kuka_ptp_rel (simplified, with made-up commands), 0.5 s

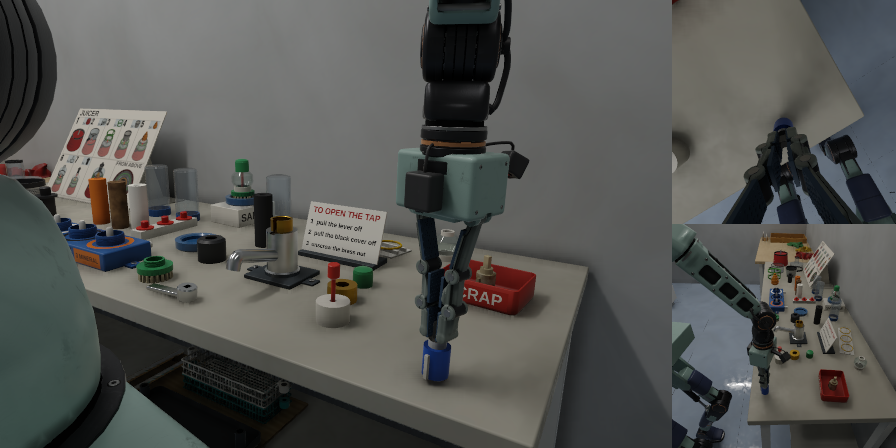R joints 35 33 40 119 -34 40 -143, 448 -8 71, 0 0 -100, -16 -99 0, 9. Torso joints 322. Camera 12 -234 299, 73 63 -25, 66 -76 1

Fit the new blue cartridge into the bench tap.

PTP_REL {A1 2.60, A2 -5.36, A3 10.25, A4 -5.29, A5 6.56, A6 11.49, A7 -11.57}
GRIP(0.0)
